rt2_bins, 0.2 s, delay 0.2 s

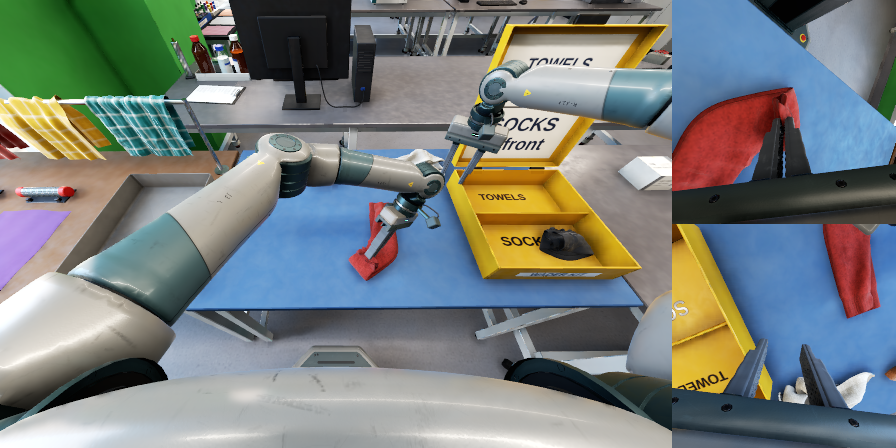R 644 -357 181, 0 0 -100, 50 87 0, 46. L 447 -108 53, -33 43 -84, -50 67 54, 4. Base. Head 0 54. Camera 129 -3 654, 58 0 -82, 0 -100 0

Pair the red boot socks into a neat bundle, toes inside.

0 128 128 128 128 128 128 163 130 124 123 131 132 128 250 128 128 128 128 128
